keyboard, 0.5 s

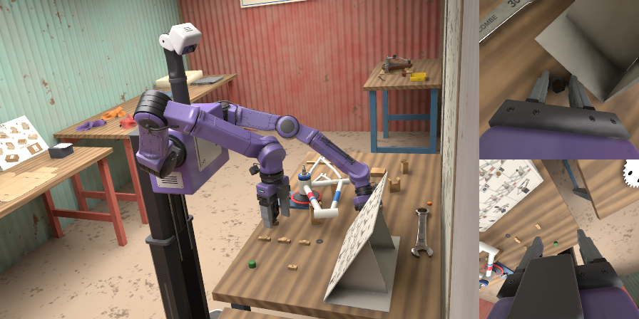R 27 651 1194, 0 100 0, -70 0 -71, 69. L 401 914 1521, 11 82 -56, -98 0 -20, 40. Base. Camera 933, -5 35 93, 99 13 0

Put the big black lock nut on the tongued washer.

L> a3 r19 w6 e2 x39
